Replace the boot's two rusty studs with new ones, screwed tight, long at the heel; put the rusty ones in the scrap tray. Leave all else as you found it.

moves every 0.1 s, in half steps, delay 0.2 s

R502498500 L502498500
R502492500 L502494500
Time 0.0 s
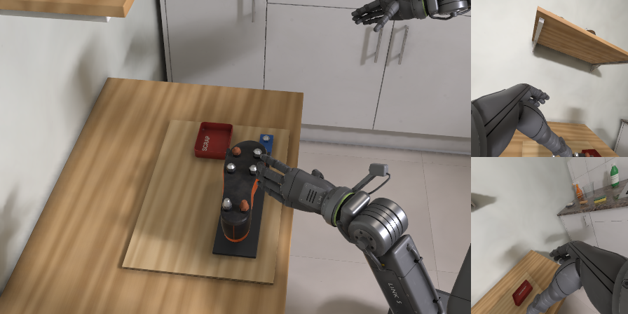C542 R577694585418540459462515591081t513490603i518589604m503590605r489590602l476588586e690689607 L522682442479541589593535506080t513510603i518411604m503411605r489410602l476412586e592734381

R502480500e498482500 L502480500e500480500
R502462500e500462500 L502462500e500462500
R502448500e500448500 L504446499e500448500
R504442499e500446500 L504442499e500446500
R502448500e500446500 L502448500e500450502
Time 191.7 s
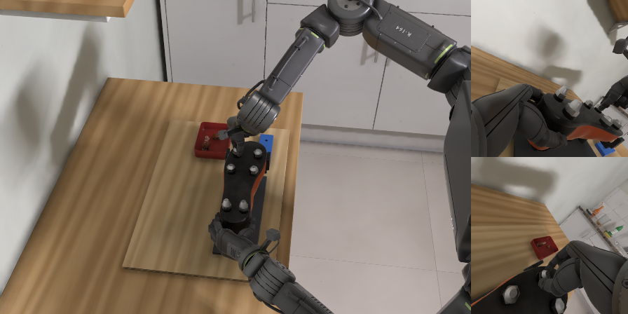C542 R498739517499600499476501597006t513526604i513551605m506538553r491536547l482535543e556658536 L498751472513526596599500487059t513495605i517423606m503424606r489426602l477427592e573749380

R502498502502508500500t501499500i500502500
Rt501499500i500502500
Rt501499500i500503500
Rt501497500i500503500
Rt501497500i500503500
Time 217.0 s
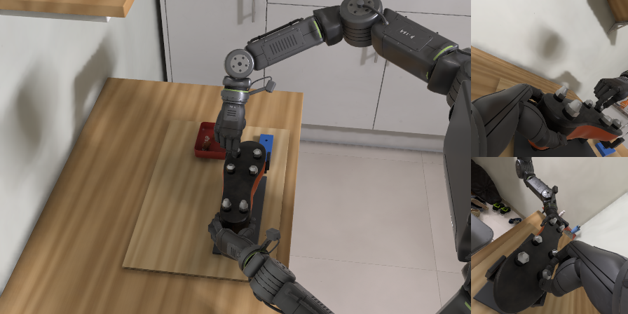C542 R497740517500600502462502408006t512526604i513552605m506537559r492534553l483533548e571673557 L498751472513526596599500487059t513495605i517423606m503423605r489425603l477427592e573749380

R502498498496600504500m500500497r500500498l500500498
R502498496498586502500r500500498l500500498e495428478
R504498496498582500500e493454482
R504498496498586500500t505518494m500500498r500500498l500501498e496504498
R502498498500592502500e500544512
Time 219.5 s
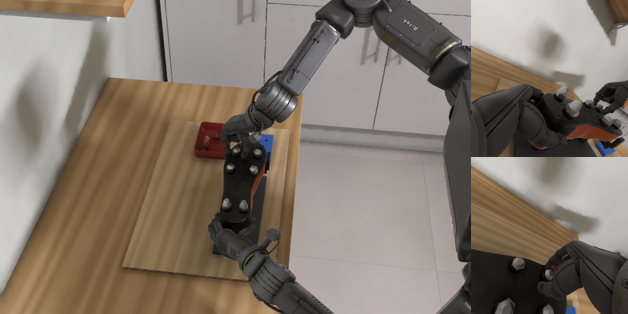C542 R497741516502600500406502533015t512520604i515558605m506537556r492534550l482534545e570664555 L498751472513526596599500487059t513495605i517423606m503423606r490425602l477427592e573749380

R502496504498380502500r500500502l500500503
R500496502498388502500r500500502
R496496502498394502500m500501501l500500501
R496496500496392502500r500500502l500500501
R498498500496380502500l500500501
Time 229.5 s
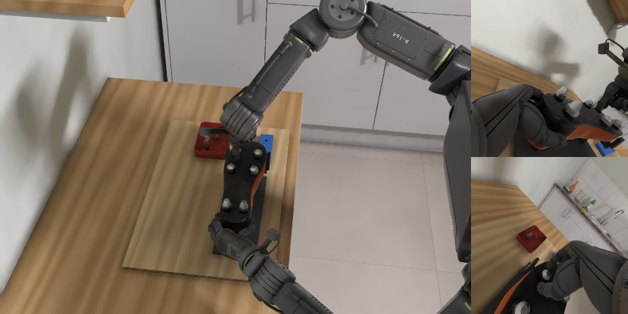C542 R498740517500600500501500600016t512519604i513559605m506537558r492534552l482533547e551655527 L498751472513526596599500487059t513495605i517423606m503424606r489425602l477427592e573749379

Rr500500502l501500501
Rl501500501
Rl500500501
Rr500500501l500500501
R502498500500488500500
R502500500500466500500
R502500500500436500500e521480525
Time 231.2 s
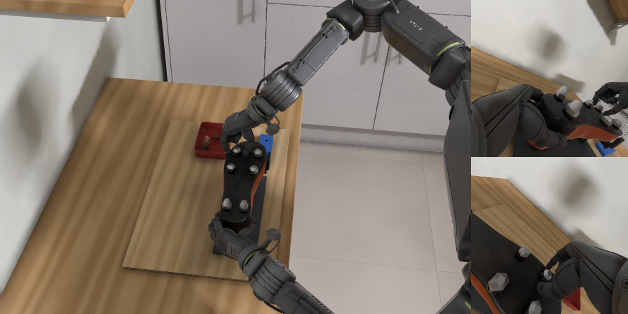C542 R498740517500600500400500506016t513519604i513559605m506536562r492534555l482533550e576670560 L498751472513526596599500487059t513495605i517423606m503423606r489425602l477427592e573749379

hold
Rt500504500i500496500
hold
Rt500504500
Rt500503500i500496500
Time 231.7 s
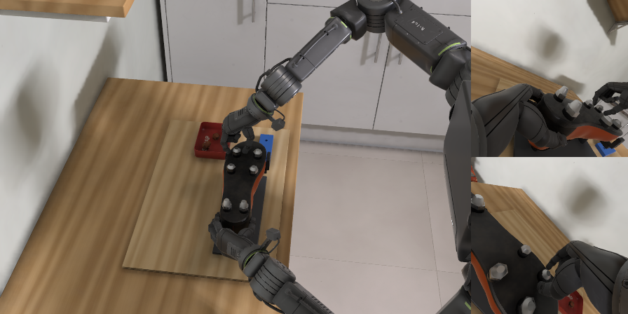C542 R497740517500600500400500499012t513522604i513556605m506536562r492534555l482533550e578670561 L498751472513526596599500487059t513495605i517423606m503423606r489425602l477427592e573749379

Rt500503500
Rt500503500i500496500
Rt500501500i500501500
Rt500508498i501491497m500500499r500500499l500500499
Rt502518494i503482493m500500497r500500497l500500498
Rt503525490i505475489l501500498
R502500498500514500500m500500497l501500498
R502500498500538500500m500500497r500500498l501501498
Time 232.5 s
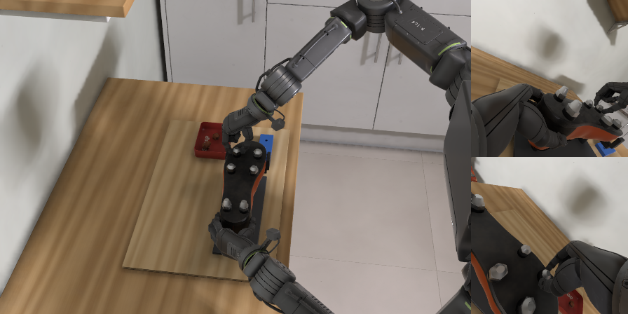C542 R497740517500600499400500500005t513526604i513551605m506536560r492534553l482533548e578670561 L498751472513526596599500487059t513495605i517423606m503424606r489425602l477427592e573749379

R502498496502562500500t503525490r500500498l500500498
R502498498502574500500m500500497r500500498l500500498
R502498498502578500500r500500498l500500498e453498466
R502500500500578500500t508525489m500500497r500500498
R502500500500578500500e448484454
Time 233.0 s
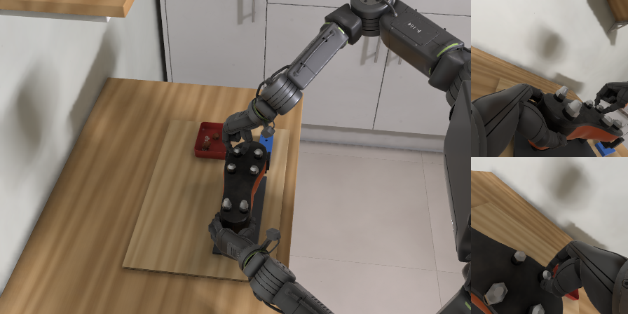C542 R497740517500600500408500540004t507526604i513550604m506536556r492534550l482533545e572671557 L498751472513526596599500487059t513495605i517423606m503423606r489425602l477427592e573749379

R504500500500578500500t512525490i504478490r500501498l500501499e444470444
R504498500502564500500t513525490m500501499l500501499e452462446
R504498498502540500500
Rt516525490m500501499r499501499l500501499
hold
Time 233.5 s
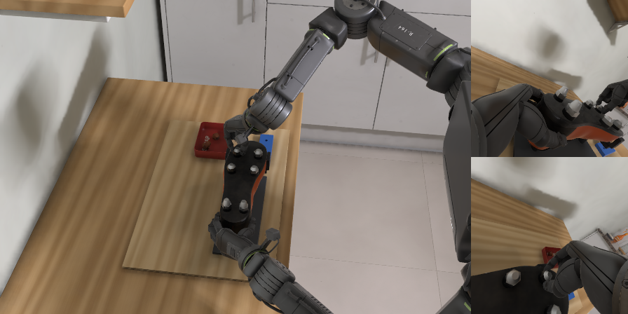C542 R497741517500600500439500579003t504527603i516549604m506537554r492535548l482534544e562666547 L498751472513526596599500486059t513495605i517423606m503423606r489425602l477427592e573749379

R504498500t518525489
hold
Rt510513497i500488496 Lt500484499i500508500m500505499r500503500
Rt499500500i500499500 Lt499500500i500501500m500501500r500501500l500499500
Rt500499500i500501500 Lt500501500i500499500m500499500r500499500
Rt500499500i500501500 Lt500501500i500498500m500498500r500498500l500498499
Rt501498500i500502500 Lt500501500i500498500m500498500r500497500l500498499
Rt501497500i500502500 Lt500502500i500497500m500497500r500497500l500497499
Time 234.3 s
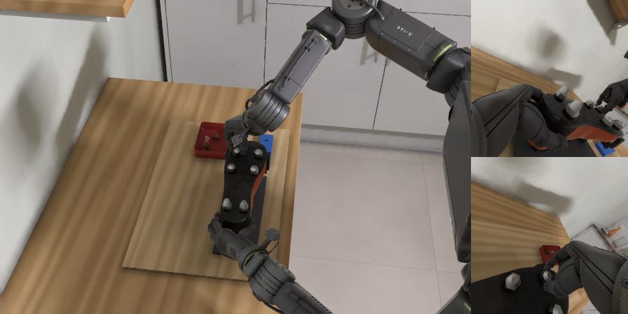C542 R497740517500600500440500580006t503526603i516551605m506538553r491535547l482535543e562665547 L498751472513526596599500487063t513498605i517421605m503422606r489424602l477427592e573749379

Rt505494501i499506500m500499503r500500501l500498502 Lt500508500i500494500m500494500r500493500l500492497
Rt506495501i498508500m500499506r500499505l500499502 Lm500495500l500492497
Rt507497501i497506500m500498506l500498505 Li500498500m500498500
Ri498502500m499500505r500499503 Lt500501500i500502500l500497499
R502488498t503500500i499499500m499500504r500500502l500500503 L500496490t500505499i500497499m500494500r500494500l500495497
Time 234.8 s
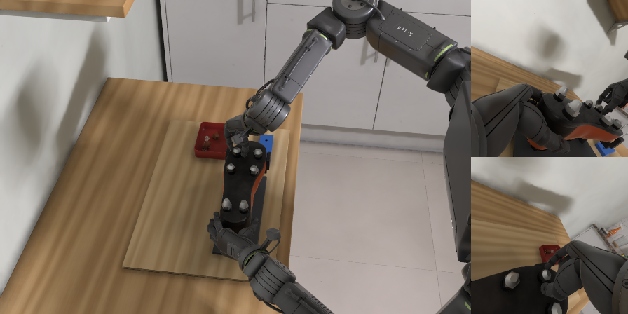C542 R498741517500600500440500580015t508520604i515559605m506536557r491535550l482534545e562665547 L498751472513526596599500487077t512505605i518414605m503416606r489417602l477418589e573749379

R502470498r500500502l501500501e502472494 L499494474l500495497
R504448502500498500500t501494500i499505500l501500501e510444492 L496486450r500495500
R508426506502494502500t501488500i500511500r500500502l501500501e520428495 L493478424
R512424510504486506500t501483500i500516500l500500501e534440509 L490464406496500500500
R514438511506474510500t501483500i500516500l500500501e541462524 L488448397486500501500
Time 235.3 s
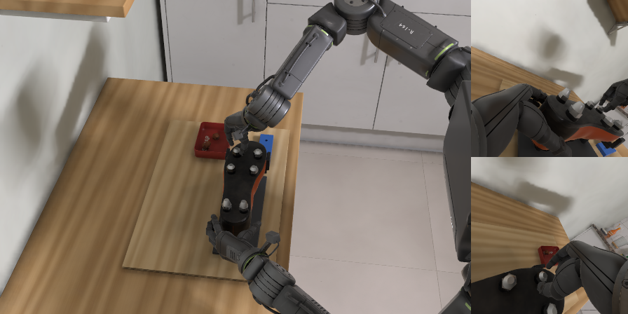C542 R498735518500600500440500580019t512517604i513562605m505536562r491534554l482533549e563658546 L497750467513526596599500487080t512510603i518411604m503410606r489410602l477415587e573748374

R514456513508464512500t500488500e547486536 L488436401476500503500
R514462513508460512500e550502544 L489430416470500505500
R513464515507458514500i500502500e556506546 L493436432472500505500
R515464517509458514500e562514551 L496448452478500503500
R517462517509458516500e566524551 L499466470486500501500
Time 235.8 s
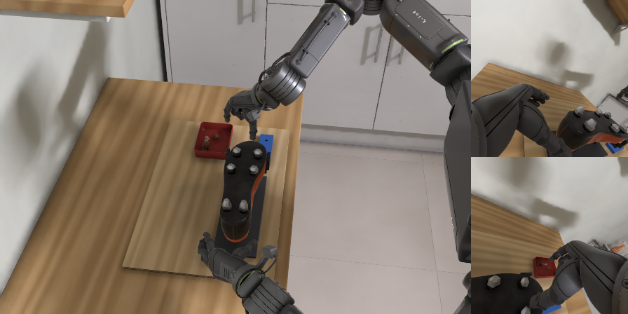C542 R500723520492600504424491565048t513498604i513580605m505536562r491534555l482533550e574654554 L494739446512539591599500487080t512510603i518411604m503410606r489410602l477414587e570740358

R519462519509458516500e570536553
R517464519507458514500e570542549
R517466519507462514500e566548543
R513472515508468512500e555542532
R510478510506476508500e541528522
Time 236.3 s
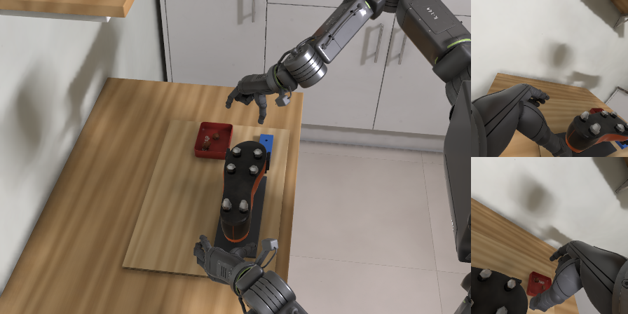C542 R503715524479598505409478537048t513498604i513581605m505536562r491534555l482533550e589661565 L494733441511547588599500487080t512510603i518411604m503410606r489410602l477414587e568737355

R508486506504484506500e526512511
R504492502e512504504
hold
hold
hold
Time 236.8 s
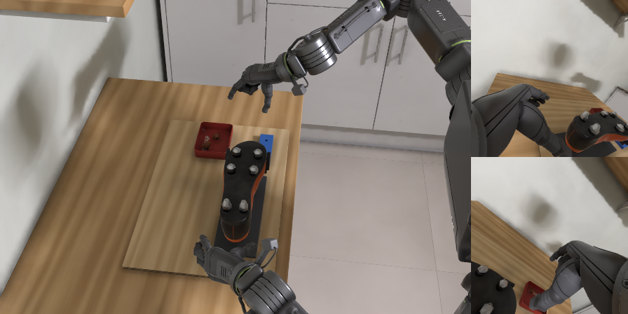C542 R504712526473596505407472522048t513498604i513581605m505536562r491534555l482533550e595664568 L494734441511547588599500487080t512510603i518411604m503410606r489410602l477414587e568737355

L502498498
L502498496
hold
L502498496
hold
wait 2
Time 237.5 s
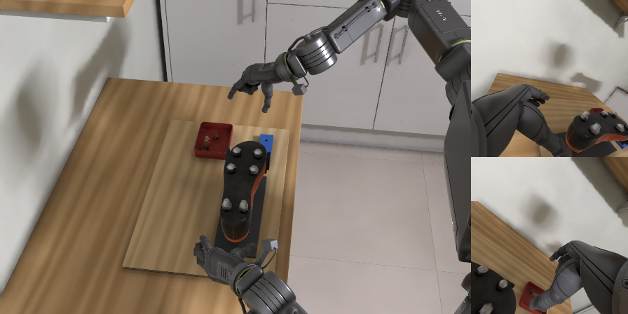C542 R504712526473596505407472522048t513498604i513581605m505536562r491534555l482533550e595664568 L494733441511547588599500487080t512510603i518411604m503410606r489410602l477414587e568737355

hold
hold
hold
hold
hold
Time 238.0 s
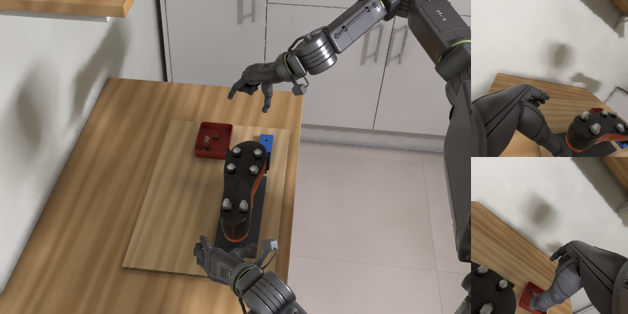C542 R504712526473596505407472522048t513498604i513581605m505536562r491534555l482533550e595664568 L494733441511547588599500487080t512510603i518411604m503410606r489410602l477414587e568737355

hold
hold
hold
hold
hold
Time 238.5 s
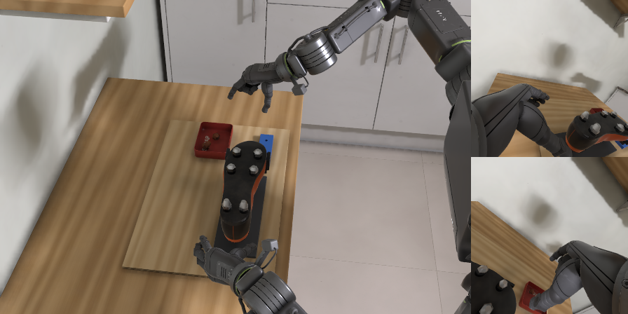C542 R504712526473596505407472522048t513498604i513581605m505536562r491534555l482533550e595664568 L494733441511547588599500487080t512510603i518411604m503410606r489410602l477414587e568737355

done
